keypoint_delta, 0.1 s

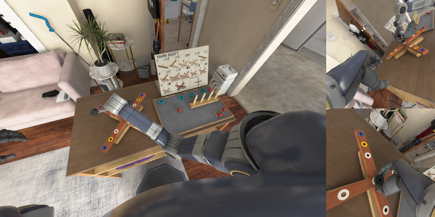R -228 564 332, 4 99 -11, -33 11 94, 26, tips 15 27 124, 24 67 126, 6 68 125, -10 42 56, -22 42 51. L -557 426 108, 21 91 35, -48 41 -78, 56, tips 15 -11 125, 21 -82 126, 4 -82 125, -13 -83 122, -27 -84 109. Base. Head -19 56. Camera 670, 0 83 56, 100 0 0

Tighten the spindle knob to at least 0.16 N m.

R507499502468502511507499485t502518495i499492498m500492497r500500500l501500500 L500500500t500500500i500500500r500500500l500500500 B500500500 E500500
